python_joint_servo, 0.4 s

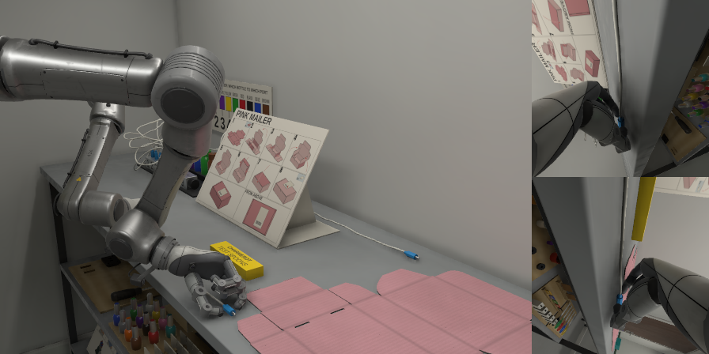R joints 75 56 -130 119 -164 100 -91, 446 -479 856, 3 -86 -50, 100 3 0, 11, tips 17 32 122, 17 72 124, 7 47 80, -11 43 72. L joints 85 -2 -122 104 67 -115 114, 447 42 856, 1 86 -50, -100 0 -1, 10, tips 17 -32 122, 18 -70 123, 7 -47 80, -11 -43 72. Torso joints 789. Base. Camera 26 -1246 1361, 53 80 -28, 83 -55 -1
right.servo_j([1.315, 0.970, -2.265, 2.074, -2.856, 1.751, -1.594])
right.gripper.move(0.011)
right.move_thumb(0.017, 0.032, 0.122)
right.move_index(0.017, 0.072, 0.124)
right.move_middle(0.007, 0.047, 0.080)
right.move_ring(-0.011, 0.043, 0.072)
left.servo_j([1.477, -0.031, -2.137, 1.818, 1.169, -2.014, 1.982])
left.gripper.move(0.010)
left.move_thumb(0.017, -0.032, 0.122)
left.move_index(0.018, -0.070, 0.123)
left.move_middle(0.007, -0.047, 0.080)
left.move_ring(-0.011, -0.043, 0.072)
torso.move(0.789)
base.move(0.000, 0.000, 0.000)

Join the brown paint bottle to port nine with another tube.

right.servo_j([1.314, 0.970, -2.266, 2.064, -2.855, 1.731, -1.599])
right.gripper.move(0.000)
right.move_thumb(0.018, 0.036, 0.122)
right.move_index(0.019, 0.066, 0.124)
right.move_ring(-0.011, 0.043, 0.071)
left.servo_j([1.473, -0.032, -2.140, 1.810, 1.163, -2.001, 1.972])
left.gripper.move(0.000)
left.move_thumb(0.018, -0.037, 0.122)
left.move_index(0.019, -0.065, 0.123)
left.move_middle(0.007, -0.047, 0.079)
torso.move(0.788)
